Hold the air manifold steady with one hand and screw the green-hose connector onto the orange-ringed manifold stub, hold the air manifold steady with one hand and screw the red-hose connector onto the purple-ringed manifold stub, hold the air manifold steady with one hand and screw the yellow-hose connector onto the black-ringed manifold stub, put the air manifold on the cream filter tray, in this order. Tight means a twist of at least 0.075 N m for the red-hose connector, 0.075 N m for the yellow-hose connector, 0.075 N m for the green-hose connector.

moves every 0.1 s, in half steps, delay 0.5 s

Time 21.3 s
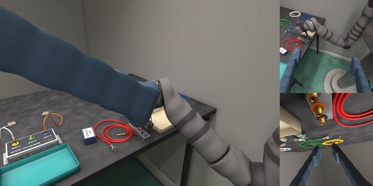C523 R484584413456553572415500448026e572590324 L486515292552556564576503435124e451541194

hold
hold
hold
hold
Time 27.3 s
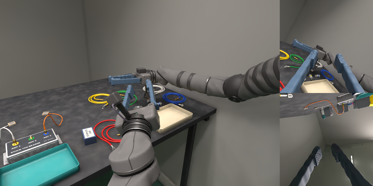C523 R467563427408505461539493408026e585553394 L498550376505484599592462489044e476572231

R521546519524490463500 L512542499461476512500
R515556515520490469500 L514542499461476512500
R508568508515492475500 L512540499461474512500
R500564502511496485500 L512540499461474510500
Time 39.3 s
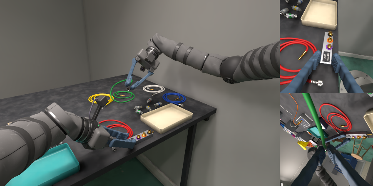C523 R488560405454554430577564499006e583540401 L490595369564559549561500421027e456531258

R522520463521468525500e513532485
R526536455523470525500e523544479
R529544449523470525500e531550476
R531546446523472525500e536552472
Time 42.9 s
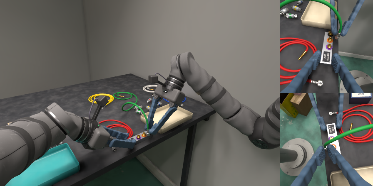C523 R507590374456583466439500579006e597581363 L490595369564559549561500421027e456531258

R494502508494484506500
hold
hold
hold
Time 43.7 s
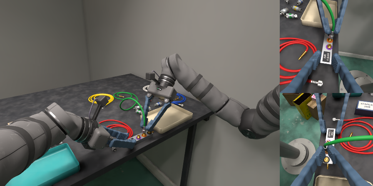C523 R503589378459575448422501563006e592577370 L490595369564559549561500421027e456531258

R500506500
R500506498500502502500
R500504498500514502500
R500502496500528500500
R500502496500540500500
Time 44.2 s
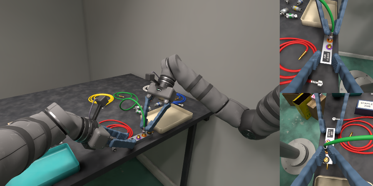C523 R503591378459575448422501563006e592578369 L490595369564559549561500421027e456531258

R500502498500544500500
R500502498500544500500
R500502498500544500500e504530432
R500502498500540500500e499528436
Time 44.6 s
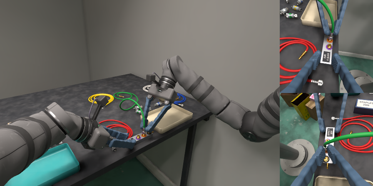C523 R503591378455575452427500568006e593580366 L490595369564559549560500420027e456531258

R500502498500532500500e497522446
R500502498500520500500
hold
hold
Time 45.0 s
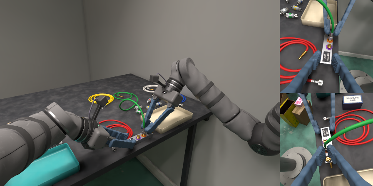C523 R504591377444575465447500585006e596585355 L490595369564559549561500420027e456531258

R498502500
hold
R498502500498500498508
hold
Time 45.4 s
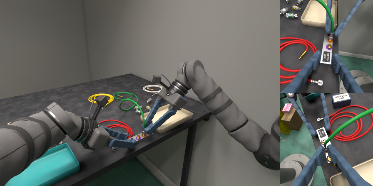C523 R504591377439575474461500592006e596588348 L490595369564559549560500420027e456531258

hold
hold
R498500500500502498500
R500498500505508488500
R502496500509514474500
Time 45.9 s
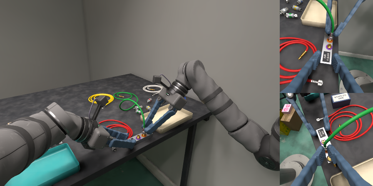C523 R504591377440575474461500592005e596587348 L490595369564559549561500420027e456531258

R502496498512518467500e501474566
R504496500514520463500e496464580
R502496500512520463500
R500496500510522462500
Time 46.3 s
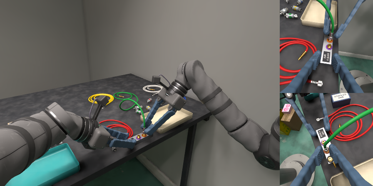C523 R504591377441577475462501593014e596587349 L490595369564559549561500421027e456531258

R498496500508520462500e482424613
R498498500508520462500e474410619
R498498500506520462500e462402612
R498498500504522462500e451398600
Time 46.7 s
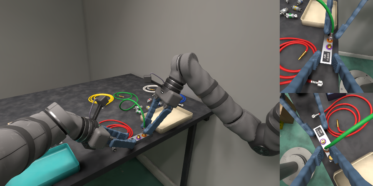C523 R504591377456589487473501596014e595582362 L490595369564559549561500421027e456531258

R496498500502522462500e439396585
R496498502502516464500e438400571
R498498502503480474500e455418552
R500498502501440486500e479456527
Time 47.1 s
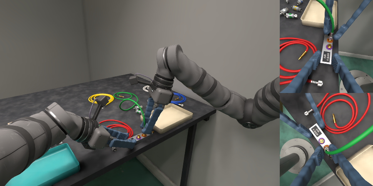C523 R503590377477597497485500599014e591567382 L490595369564559549561500421027e456531258

R502500502500410496500e494486508
R500500500498398500500e500500500
R500500498498396500500e500502500
R500500498500402500500e500496502
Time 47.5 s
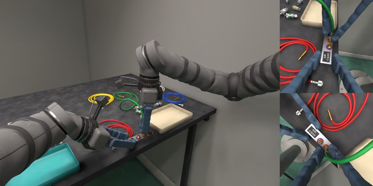C523 R502590377499600500492500600014e581550395 L490595369564559549561500421027e456531258

R500500500500432500500
hold
R500500500500490500500
R500500500
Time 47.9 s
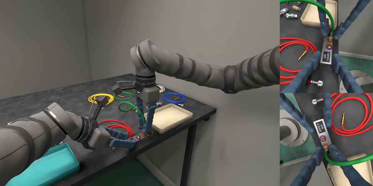C523 R503590377501600500439501579014e580548396 L490595369564559549561500421027e456531258

hold
hold
hold
R500500500500500500486
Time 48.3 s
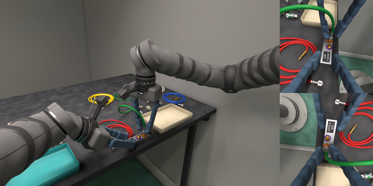C523 R503590377500600500418500558014e580548396 L490595369564559549561500421027e456531258

R500500500500508500500
R500500500500546500500
R500500500500590500500e503478514
R500500500500622500500e503470516
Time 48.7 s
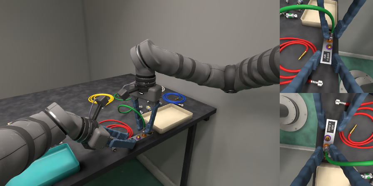C523 R503590377500600500418500558014e580548396 L490595369564559549561500421027e456531258

R500500500500632500500e503470516
R500500500500634502500e503468516
R500500502500636502500e505470516
R500500502500636502500e503472514
R500498502500636500500e501472512
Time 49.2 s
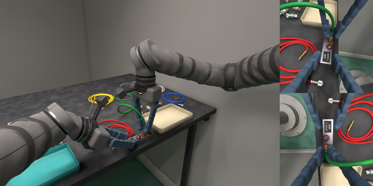C523 R503590377501600500441501581006e581545398 L490595369564559549561500421027e456531258

R500498502500636500500e501474512
R500500502500628500500
R500500502500590500500
R500500502500546500500
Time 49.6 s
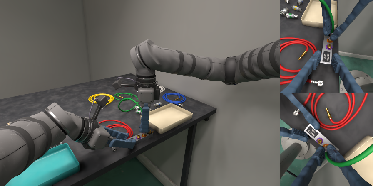C523 R503590377500600499519501598006e581539401 L490595369564559550561500421027e456531258

hold
hold
R500498502502500500500
hold
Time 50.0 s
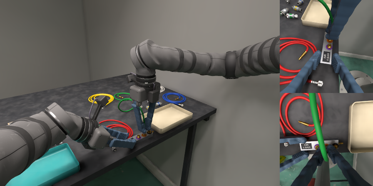C523 R503590377500600499583501556006e582535403 L490595369564559550561500421027e456531258

hold
R500500502500498500510
R500500502500490500508
R500500502500454500500
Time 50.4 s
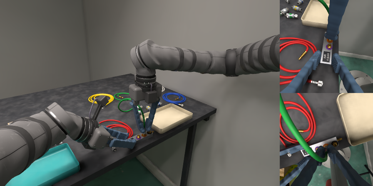C523 R503590377500600499589501545006e582535403 L490595370564559549561500421027e456531258

R500498502500410500500e498518492
R500500498500378500500e499526488
R500500498500366500500e497530486
R500500500500364500500e497528486
R500500500500364498500e495528486
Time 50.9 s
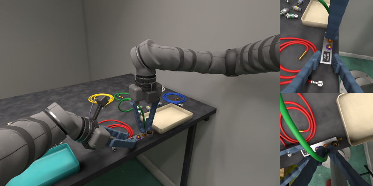C523 R503590377500600499588501548010e582535403 L490595369564559549561500421027e456531258

R500502500502364498500e495530486
R500500500502364500500e495530484
R500500498500364500500e495532482
R500500500500372500500e495530482
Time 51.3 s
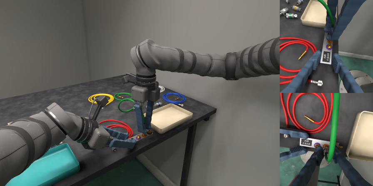C523 R503590377500600499536501593014e582539401 L490595369564559549561500421027e456531258

R500502500500410498500e495522488
R500502500
hold
hold
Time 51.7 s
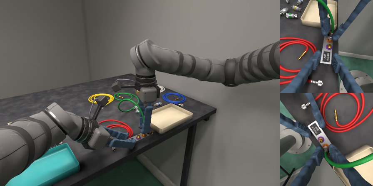C523 R503590377500600499456501590014e581545398 L490595369564559549561500421027e456531258

hold
R500500500500500502486
R500500500500508502500
R500500500500546500500
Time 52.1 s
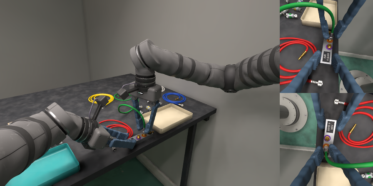C523 R503590377501600500418501558014e580547397 L490595369564559549561500421027e456531258

R500500500500590500500e501476514
R500500500500622500500e503470518
R500500500500634500500e505470516
R500498500500636500500e503468516
R500498502500636500500e503470516
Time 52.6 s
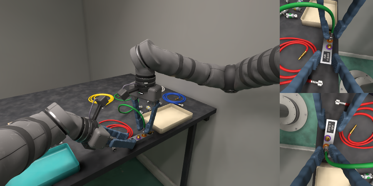C523 R503590377500600500420500560007e580547397 L490595369564559549561500420027e456531258

R500498502500636502500e503472514
R500500502500636502500e503472512
R500500500500636502500e503472512
R500500502500628500500e501474510
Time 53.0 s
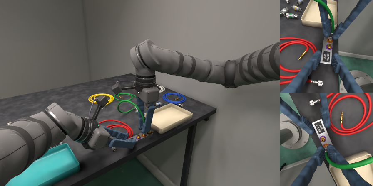C523 R503590377500600499478501598006e581542400 L490595369564559549561500421027e456531258

R500498502500590500500
hold
R500500502502514500500
hold
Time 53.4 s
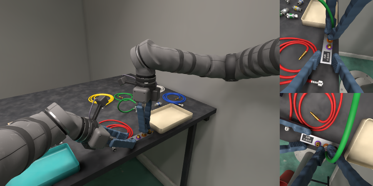C523 R503590377500600499557501582006e582537402 L490595370564559550561500421027e456531258

hold
R500498502
R500498502500498500510
R500498502500498500508
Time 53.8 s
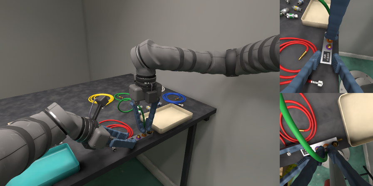C523 R503590377500600499589501545006e582534403 L490595370564559550561500421027e456531258

R500500502500490500500
R500500502500452500500
R500500502500410500500e498518492
R500500498500378498500e497526488
R500500498500366498500e497528488
R500500500500364500500e497528488
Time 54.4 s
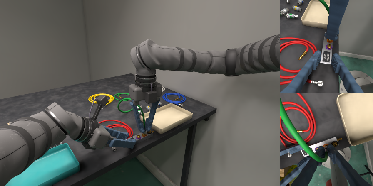C523 R503590377500600499589501546006e582534403 L490595370564559550561500421027e456531258

R500500500500364500500e497528486
R500500500500364500500e497530484
R500500500502364500500e495530484
R500500500502364498500e495532482
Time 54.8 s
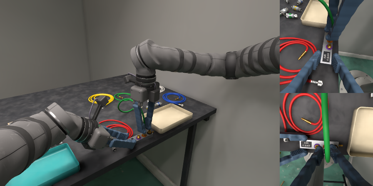C523 R503590377500600499545501589014e581538402 L490595369564559549561500421027e456531258

R500500500502372498500e493530482
R500500500500410498500
hold
hold
